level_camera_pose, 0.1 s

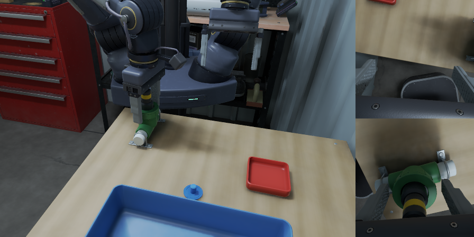R -70 364 566, 0 100 0, -42 0 -91, 75. L 127 265 622, -6 93 -38, -99 0 14, 110. Camera 433, 1 57 82, 100 -2 0
R483591392500600500458500409075 L532566406494593462401500514110

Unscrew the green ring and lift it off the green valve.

R483591392500600500458500409039
